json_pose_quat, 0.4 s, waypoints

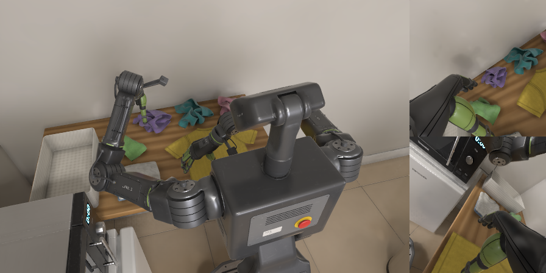R 319 115 1003, 3 3 -100, 12 99 4, 96, tips 15 -12 123, 21 106 124, 4 106 125, -13 107 122, -28 104 102. L 523 276 1158, 0 0 -100, -100 0 0, 96, tips 15 12 123, 21 -106 124, 4 -106 125, -13 -107 122, -28 -104 102. Base. Camera -364 276 1863, 68 -18 -71, -29 -96 -3
{"right": {"position": [0.319, 0.115, 1.003], "rotation": [0.015, 0.058, 0.998, 0.018], "gripper": 0.096, "thumb": [0.015, -0.012, 0.123], "index": [0.021, 0.106, 0.124], "middle": [0.004, 0.106, 0.125], "ring": [-0.013, 0.107, 0.122], "little": [-0.028, 0.104, 0.102]}, "left": {"position": [0.523, 0.276, 1.158], "rotation": [0.001, 0.707, -0.707, 0.000], "gripper": 0.096, "thumb": [0.015, 0.012, 0.123], "index": [0.021, -0.106, 0.124], "middle": [0.004, -0.106, 0.125], "ring": [-0.013, -0.107, 0.122], "little": [-0.028, -0.104, 0.102]}, "base": [0.000, 0.000, 0.000]}

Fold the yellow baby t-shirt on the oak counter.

{"right": {"position": [0.303, 0.117, 0.998], "rotation": [0.001, 0.035, 0.999, -0.007]}, "left": {"position": [0.523, 0.275, 1.158], "rotation": [0.001, 0.707, -0.707, -0.001]}}
